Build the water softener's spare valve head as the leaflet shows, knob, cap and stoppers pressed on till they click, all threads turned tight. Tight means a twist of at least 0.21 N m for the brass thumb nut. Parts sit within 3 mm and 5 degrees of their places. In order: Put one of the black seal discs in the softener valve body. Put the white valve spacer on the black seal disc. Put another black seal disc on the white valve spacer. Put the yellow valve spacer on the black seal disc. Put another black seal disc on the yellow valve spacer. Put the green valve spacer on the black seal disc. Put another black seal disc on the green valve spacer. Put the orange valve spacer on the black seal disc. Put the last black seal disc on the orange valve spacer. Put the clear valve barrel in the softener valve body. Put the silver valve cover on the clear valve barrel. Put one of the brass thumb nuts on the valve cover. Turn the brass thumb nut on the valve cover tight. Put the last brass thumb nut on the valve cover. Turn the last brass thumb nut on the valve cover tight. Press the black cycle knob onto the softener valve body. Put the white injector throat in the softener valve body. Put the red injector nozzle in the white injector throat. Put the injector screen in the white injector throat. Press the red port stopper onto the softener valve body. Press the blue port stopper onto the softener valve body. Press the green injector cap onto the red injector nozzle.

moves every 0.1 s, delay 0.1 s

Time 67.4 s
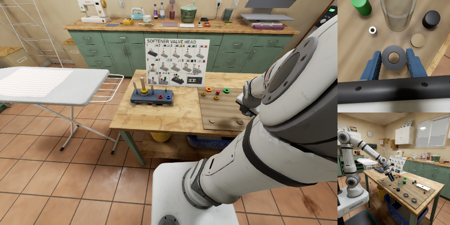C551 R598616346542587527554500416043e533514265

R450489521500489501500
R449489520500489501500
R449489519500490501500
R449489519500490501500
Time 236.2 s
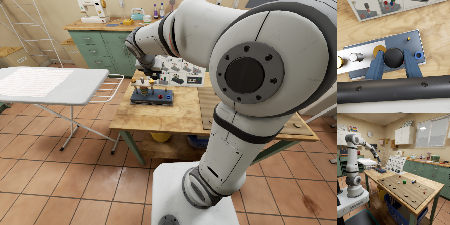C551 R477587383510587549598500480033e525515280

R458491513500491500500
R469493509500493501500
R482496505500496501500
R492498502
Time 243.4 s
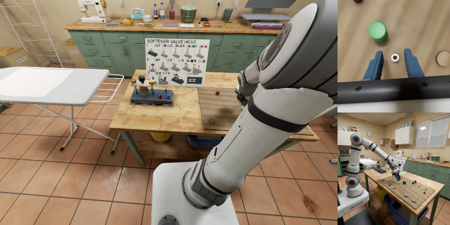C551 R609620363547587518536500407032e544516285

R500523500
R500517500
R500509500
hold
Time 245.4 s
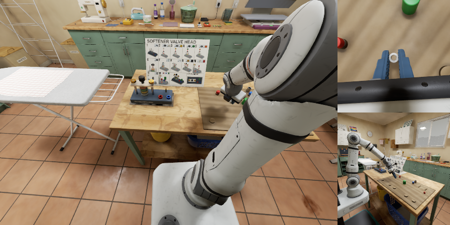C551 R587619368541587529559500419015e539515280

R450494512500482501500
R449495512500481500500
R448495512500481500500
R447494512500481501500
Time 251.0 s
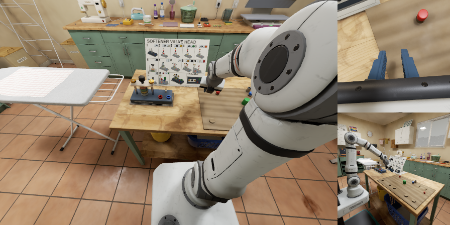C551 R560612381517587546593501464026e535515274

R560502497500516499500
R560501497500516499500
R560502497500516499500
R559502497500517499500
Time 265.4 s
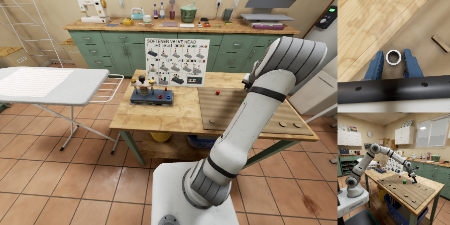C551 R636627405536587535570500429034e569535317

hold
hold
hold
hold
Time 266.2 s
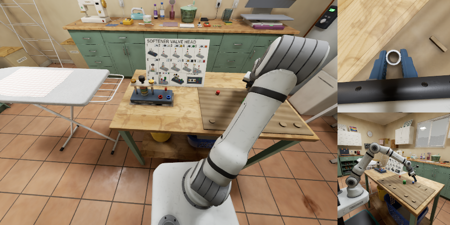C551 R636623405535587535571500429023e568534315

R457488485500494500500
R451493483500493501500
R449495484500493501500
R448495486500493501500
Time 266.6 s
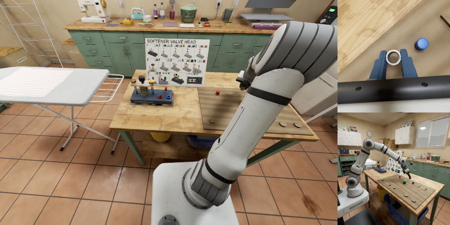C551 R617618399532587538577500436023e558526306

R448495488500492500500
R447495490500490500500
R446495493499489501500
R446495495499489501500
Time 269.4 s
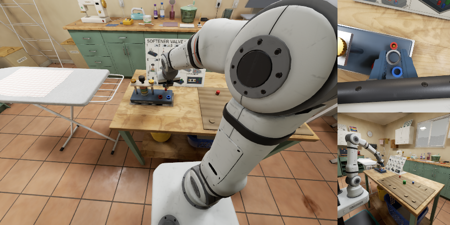C551 R494605387489587549597500522023e530515279

R496513517
R498514509
R499511503
R500511501
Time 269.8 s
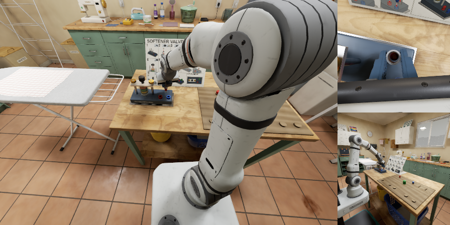C551 R493611393489587549597500522023e527516287

R500512500
R500514500
R500514500
R500512500
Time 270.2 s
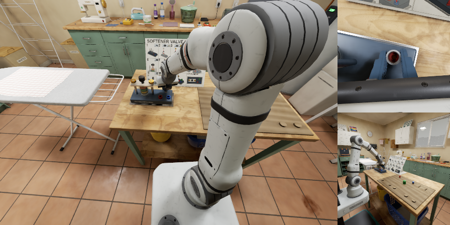C551 R493616393489587549597500522023e526517289

R500507499
hold
hold
hold
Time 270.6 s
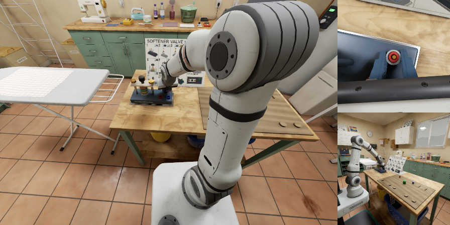C551 R493619393489587549597500522023e526518291

R500500500500500500510
hold
hold
hold
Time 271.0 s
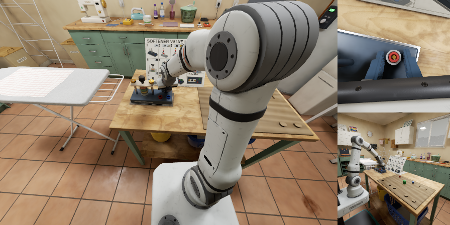C551 R493619393489587549597500522033e526518291

R501498499
R502490493
R505481485
R513475481500502500500
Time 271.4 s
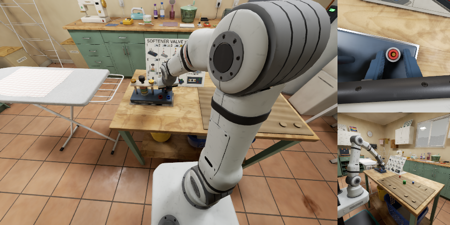C551 R494616391489587549597500522033e527517289

R523476483499506500500
R535485492499512500500
R545495502500517499500
R550502508500519499500
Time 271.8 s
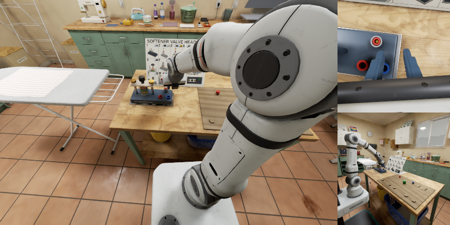C551 R505608386495587549600501510033e531515278

R551503509500519500500
R552503509500520500500
R553503509500520499500
R553503509500520499500
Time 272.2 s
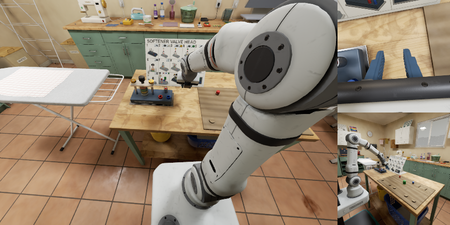C551 R527609389509587549598501481033e533515279

R553503509500520500500
R553503508500520500500
R553503508500519499500
R553503508500519499500
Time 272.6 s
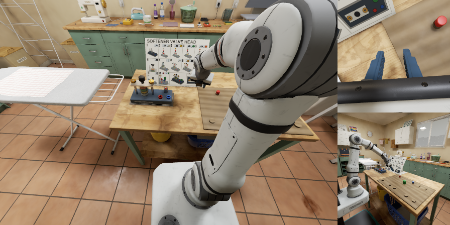C551 R550611393522587544589501454033e535516284

R552503508500520499500
R550503507500520499500
R547503507501518499500
R538502506501514499500
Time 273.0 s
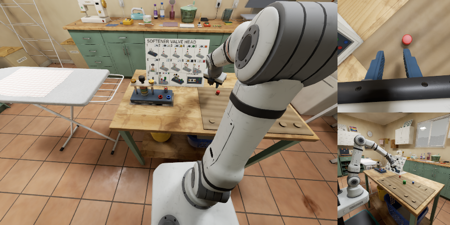C551 R572612396534587536572500431033e538518293

R527501504500510499500
R514501502500506500500
R504500501500502500500
hold
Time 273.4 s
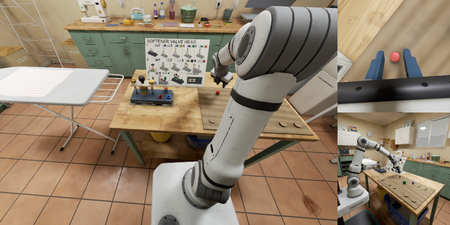C551 R581613397538587531563500422033e541519298

hold
R501509500
R501517500
R501524501
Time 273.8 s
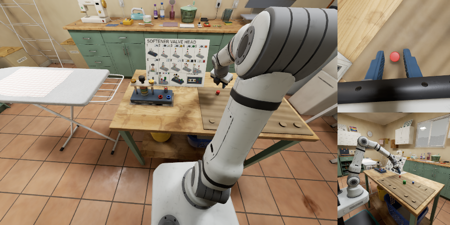C551 R581615397539587531563500422033e541520299

R501526500
R501523500
R500517500
R499508500
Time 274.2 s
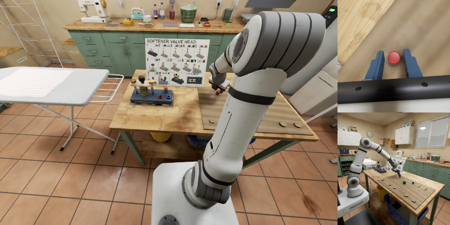C551 R582625397539587531563500422033e543522304

R500503500
R500500499
hold
hold
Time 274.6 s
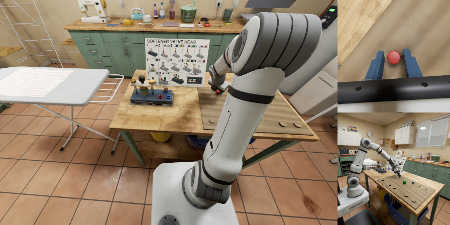C551 R582626397539587531563500422033e543522305

R500500500
R500500500500500500467
hold
hold
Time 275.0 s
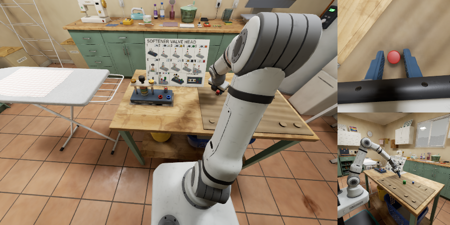C551 R582626397539587531563500422033e543522305

hold
hold
hold
R500493500
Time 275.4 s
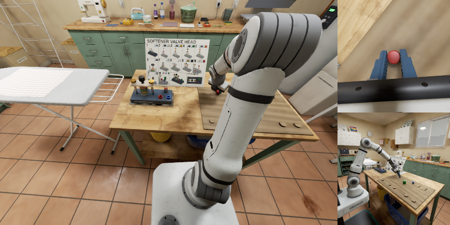C551 R582626397539587531563500422021e543522305

R500482500
R492475498500498500500
R477475494500494500500
R461481490500491500500
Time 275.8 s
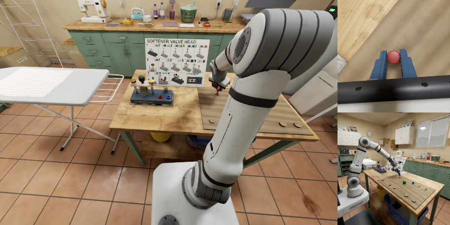C551 R579619397538587532565500424021e542521301

R451489488500489500500
R446495487500487500500
R444496486500486500500
R443495486499486501500
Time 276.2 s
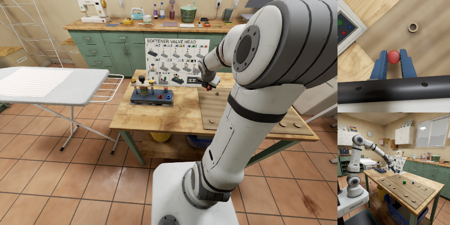C551 R558614391533586539577500436021e536517290

R443495486499486501500
R443496486500486501500
R443496485500486501500
R444496485499486501500
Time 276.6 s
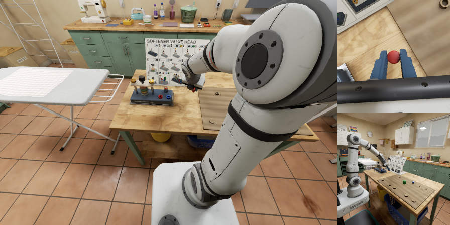C551 R534612385524586544588500453021e533515281

R444496486499486501500
R443496486500486501500
R442496486500486500500
R443495485500486500500
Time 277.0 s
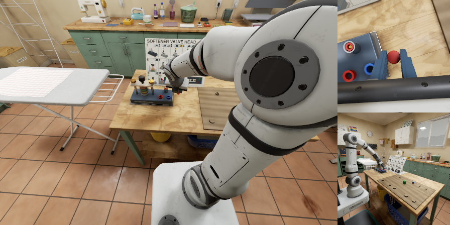C551 R510610379514587548596500472021e531515275

R445496486500487501500
R453497488500489501500
R465498491499492501500
R479498495499495501500
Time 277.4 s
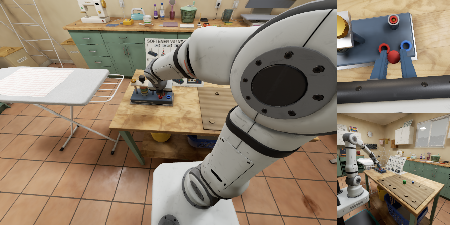C551 R489608373506587550599499489021e530515274

R490499498500497501500
R496500499
hold
hold
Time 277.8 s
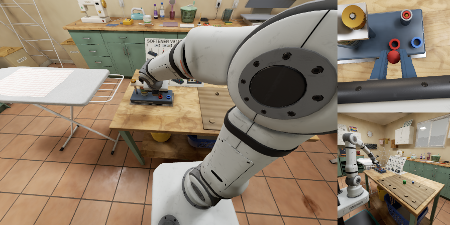C551 R484608372503587550600500493021e529515275

hold
R502504510
R503508518
R502513519
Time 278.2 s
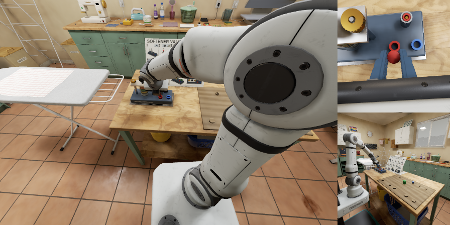C551 R485609375503587550600500493021e528515276

R502513513
R501511507
R500510502
R500509500
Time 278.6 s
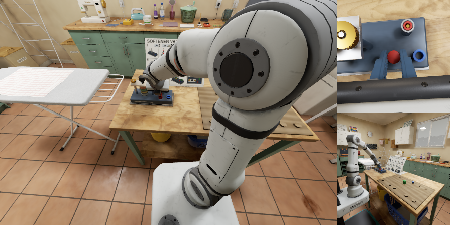C551 R485614379503587550600500493021e525516282

R500509499
R500509500
R500509500
R500510500
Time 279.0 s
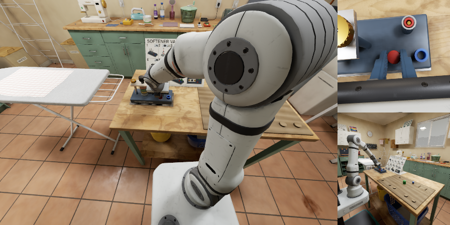C551 R485617379503587550600500493021e524516284

R500514500
hold
hold
R500506500
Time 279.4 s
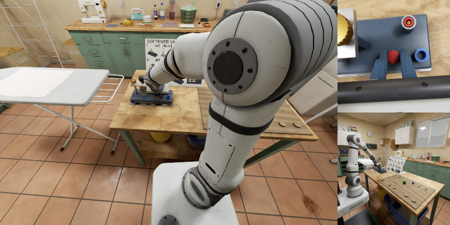C551 R485618380503586551600501493021e524516284

R500499500
R500498500
hold
R500497500
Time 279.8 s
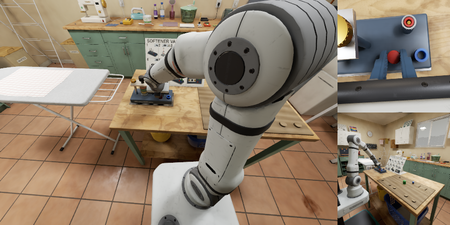C551 R486617379503587550600500493021e524516284

hold
R500497500500500500512
hold
hold
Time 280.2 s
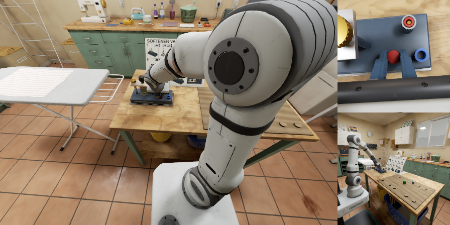C551 R486617379503587549600500493021e524516284

hold
R500499498
R499492492
R501483485
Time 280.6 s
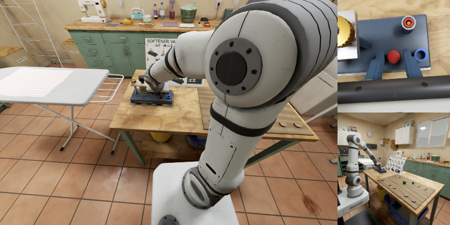C551 R486616379503587550600500493033e525516283

R510476481500502500500
R522474482500505500500
R537484492500508499500
R549496503500510499500
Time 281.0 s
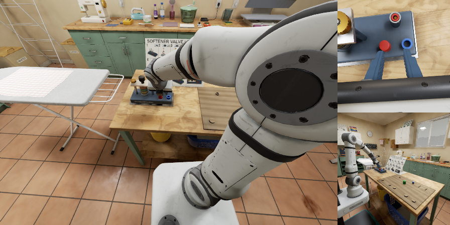C551 R492606372506587550599500488033e531514273

R554503509499511500500
R555502510500512500500
R556502509500514499500
R556503509500516499500
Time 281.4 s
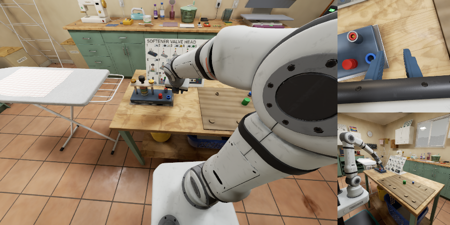C551 R512607375512587548597501474033e534514269

R556503509500516500500
R556503509500515499500
R557502509500514499500
R556502509500514499500
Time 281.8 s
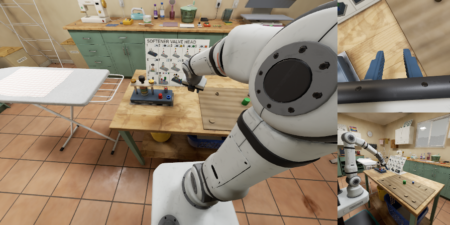C551 R538608379524587543587500451033e534514271

R556503509500514499500
R556503509500514499500
R556503509500513499500
R556502509500511499500
